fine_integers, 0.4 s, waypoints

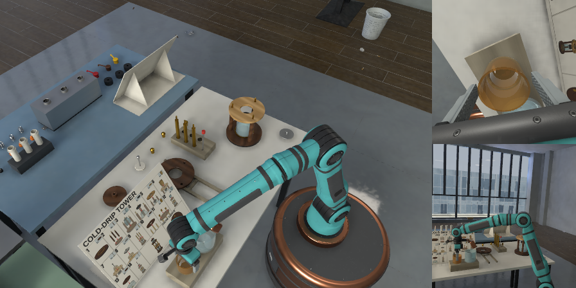R 405 675 102, 0 -1 -100, 99 -12 0, 90. Base. Camera 39 1045 1340, 37 -55 -75, -82 -58 2
40466,67529,10169,23455,20823,-39,9001,0,0,0

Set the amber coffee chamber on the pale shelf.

40452,67497,10113,23505,20867,29,6101,-3,-4,0
